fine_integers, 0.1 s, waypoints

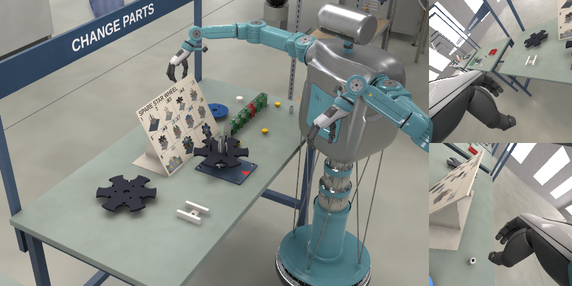R 471 -635 198, 0 5 -100, 100 1 0, 30, tips 15 24 124, 21 70 125, 4 69 125. L 400 303 346, 1 0 -100, -100 0 -1, 60, tips 15 -9 124, 21 -85 125, 4 -84 125. Base. Camera 1495 1492 1348, -42 -73 -54, -87 49 1
47064,-63526,19806,-21838,-22099,-476,3039,1515,2409,12443,2130,6957,12544,435,6939,12502,39961,30329,34594,-22192,22159,-57,6039,1477,-907,12443,2100,-8454,12544,433,-8438,12516,0,0,0

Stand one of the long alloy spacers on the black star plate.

47044,-63545,14152,-21710,-21870,-883,2993,1504,2402,12373,2126,6959,12492,433,6863,12508,40070,30257,34570,-22254,22190,-129,6078,1482,-917,12445,2096,-8461,12541,438,-8498,12516,42,26,3
